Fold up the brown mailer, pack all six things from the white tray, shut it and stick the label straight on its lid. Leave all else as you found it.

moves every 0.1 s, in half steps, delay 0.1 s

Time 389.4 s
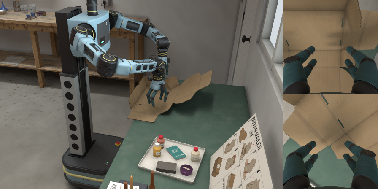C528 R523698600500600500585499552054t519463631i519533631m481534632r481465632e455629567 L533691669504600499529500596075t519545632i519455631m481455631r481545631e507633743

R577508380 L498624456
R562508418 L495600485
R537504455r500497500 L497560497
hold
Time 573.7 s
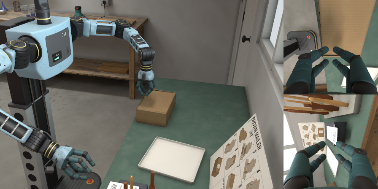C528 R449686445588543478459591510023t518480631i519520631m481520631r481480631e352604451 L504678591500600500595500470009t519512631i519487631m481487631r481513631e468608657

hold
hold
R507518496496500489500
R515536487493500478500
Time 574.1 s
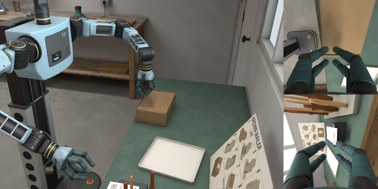C528 R449686445588542477459591510023t518480631i519520631m481520631r481480631e352604451 L504678591500600500595500470009t519512631i519487631m481487631r481513631e468608657

R523552483491500469500
R528556484492498465500e596564494
R535554490493498470500e592570503
R539550493494500474500
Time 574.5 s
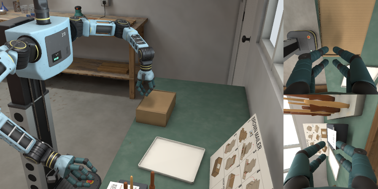C528 R453693442593527477473596506023t518480631i519520631m481520631r481480631e367612449 L504678591500600500595500470009t519512631i519487631m481487631r481513631e468608657

R547542492497500479500
R552534489496502483500
R558522489
R558510489
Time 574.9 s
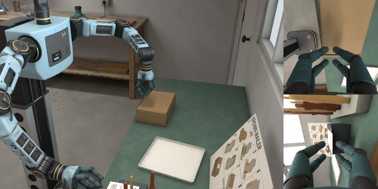C528 R461700440596515477485599504023t518480631i519520631m481520631r481480631e378622452 L504678591500600500595500470009t519512631i519487631m481487631r481513631e468608657

R544502490
hold
hold
hold
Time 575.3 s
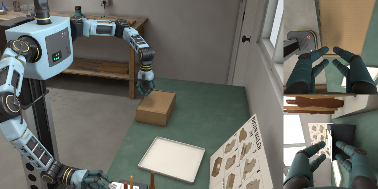C528 R467701439596514476486599503023t518480631i519520631m481520631r481480631e381624453 L504678591500600500595500470009t519512631i519487631m481487631r481513631e468608657

hold
R500498502t500506500i500494500m500496500r500505500
hold
Rt500506500i500494500m500496500r500505500
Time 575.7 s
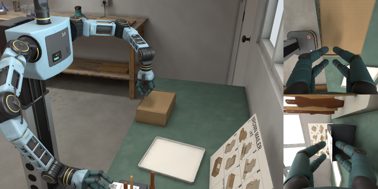C528 R467701439596514476486599503016t518484631i519517631m481518631r481483631e382624453 L504678591500600500595500470009t519512631i519487631m481487631r481513631e468608657

Rt500506500i500494500m500496500r500505500
Rt500506500i500494500m500496500r500505500
Rt500506500i500494500m500496500r500505500
Rt500506499i500494499m500496500r500505500
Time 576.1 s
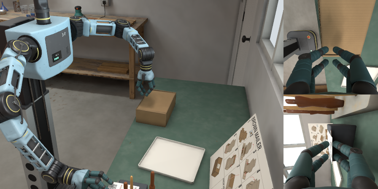C528 R467701439596514476486599503003t518491631i519510631m481514631r481488631e382624453 L504678591500600500595500470009t519512631i519487631m481487631r481513631e468608657

Rt500505499i500494499m500496500r500505500
Rt500503500m500496500r500505500
Rt501500500i500499500m500496500r500505500
Rm500496500
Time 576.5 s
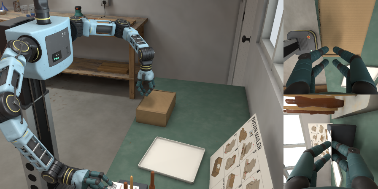C528 R467701439596514476486599503000t519494632i519508632m481509631r481493631e381624453 L504678591500600500595500470009t519512631i519487631m481487631r481513631e468608657

Rt500500499m500496500r500501500
Rt500504499i500495498m500497499r500504498
Rt499509496i500488494m500491495r500511494
Rt500513494i500481490m500484491r500518490
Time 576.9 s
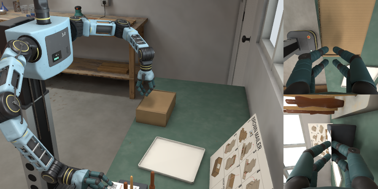C528 R467701439596514476486599503000t519494631i519507631m481508631r481494631e381624453 L504678591500600500595500470009t519512631i519487631m481487631r481513631e468608657

Rt500513493i500479489m500482490r500520489
Rt500512494m500483491r500519490
R491496504
R478490507
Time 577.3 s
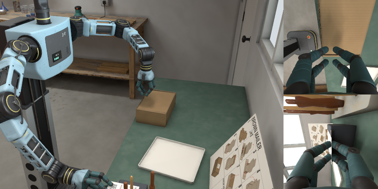C528 R467701439596514476486599503000t519495630i519506631m481507630r481495631e381624453 L504678591500600500595500470009t519512631i519487631m481487631r481513631e468608657

R465482510
R454472512
R454460512500500500500
R454448514501498504500
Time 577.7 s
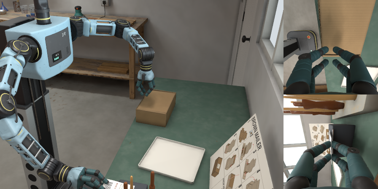C528 R462697440596514475486599503000t519495631i519506631m481507630r481496631e376620451 L504678591500600500595500470009t519512631i519487631m481487631r481513631e468608657

R449432515505500515500
R444410518507500530500
R455406543508500535500
R479420581508498527500
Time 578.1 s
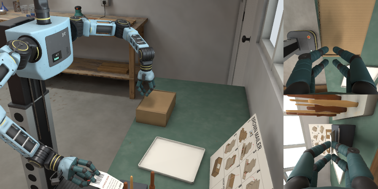C528 R454686442593528474473596507000t519495631i519506631m481507630r481496631e360607449 L504678591500600500595500470009t519512631i519487631m481487631r481513631e468608657

R507446619507498516500
R527468638504498509500
R538482644
R538488646501500504500
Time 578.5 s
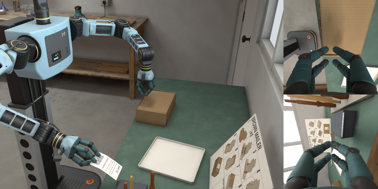C528 R456679462590535476466594509000t519495631i519506631m481507630r481496631e358606449 L504678591500600500595500470009t519512631i519487631m481487631r481513631e468608657

R536488646e594546495
R536488646501502502500e611550501
R538488646e625554511
R538490646501502504500e632558523
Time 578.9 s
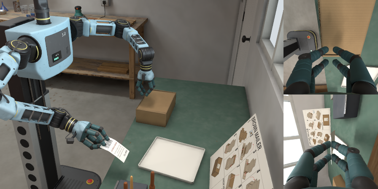C528 R462677484590536475465593510000t519495631i519506631m481507630r481496631e374614449 L504678591500600500595500470009t519512631i519487631m481487631r481513631e468608657

R538490646e636564540
R538492646500502500500e637570557
R538494646497502493500e633576574
R538496646496502489500e624580593
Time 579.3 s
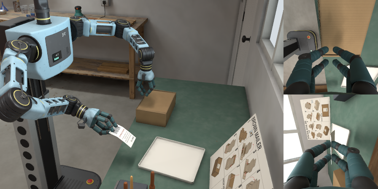C528 R469676507589537474465593510000t519495631i519506631m481507630r481496631e395624456 L504678591500600500595500470009t519512631i519487631m481487631r481513631e468608657

R536498646495502486500e613578606
R536498646495502485500e600574618
R537498648496502483500e587566629
R537498648496502483500
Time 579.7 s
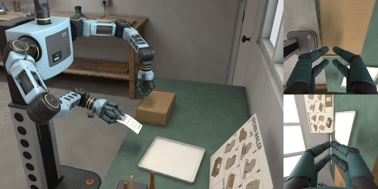C528 R475676530591529472473596508000t519495631i519506631m481507630r481496631e412636474 L504678591500600500595500470009t519512631i519487631m481487631r481513631e468608657

R536498646496502483500
R536498646496500483500
R529498622497500487500
R518498580498500491500
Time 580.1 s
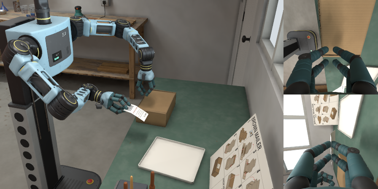C528 R482676552593519469482598506000t519495631i519506631m481507630r481496631e421644496 L504678591500600500595500470009t519512631i519487631m481487631r481513631e468608657

hold
hold
hold
hold
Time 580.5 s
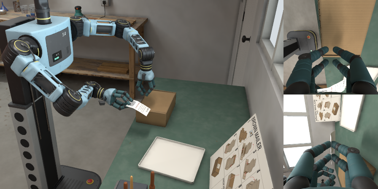C528 R483676557594517469483598505000t519495631i519506631m481507630r481496631e422645501 L504678591500600500595500470009t519512631i519487631m481487631r481513631e468608657

hold
hold
hold
R499500496
hold
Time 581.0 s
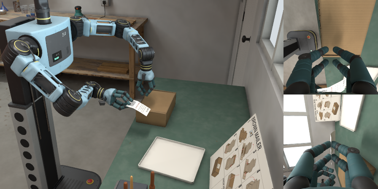C528 R483676557594518470483598505000t519495631i519506631m481507630r481496631e422645501 L504678591500600500595500470009t519512631i519487631m481487631r481513631e468608657

hold
hold
hold
B501503500
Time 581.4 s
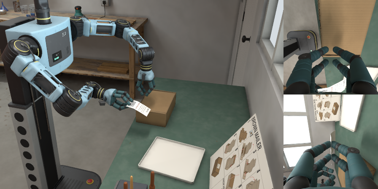C528 R483676557594518470483598505000t519495631i519506631m481507630r481496631e422645501 L504678591500600500595500470009t519512631i519487631m481487631r481513631e468608657

B505511500
B510523500
B515535500
B519545500
